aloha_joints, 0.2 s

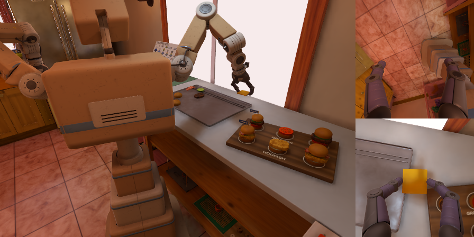R joints 143 30 70 135 66 -4 -119, 90 -644 150, 25 -42 -87, -86 -50 0, 51, tips 0 -34 146, 0 34 146. L joints -23 136 38 115 -73 38 -124, 330 370 210, 0 0 -100, 0 -100 0, 126, tips 0 75 146, 0 -74 147. Torso joints 481. Base. Camera -811 -58 572, 85 -20 -49, -26 -97 -5
[-0.397, 2.375, 0.655, 2.006, -1.282, 0.671, -2.171, 1.00, 0.000, 0.075, 0.146, 0.000, -0.074, 0.147, 2.492, 0.529, 1.225, 2.356, 1.147, -0.069, -2.071, 0.41, 0.000, -0.034, 0.146, 0.000, 0.034, 0.146, 0.481, 0.000, 0.000, 0.000]

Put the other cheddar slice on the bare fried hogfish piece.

[-0.395, 2.377, 0.656, 2.004, -1.284, 0.674, -2.173, 1.00, 0.000, 0.075, 0.146, 0.000, -0.074, 0.147, 2.512, 0.546, 1.119, 2.390, 1.139, -0.061, -2.004, 0.29, 0.000, -0.030, 0.146, 0.000, 0.027, 0.145, 0.480, 0.000, 0.000, 0.000]
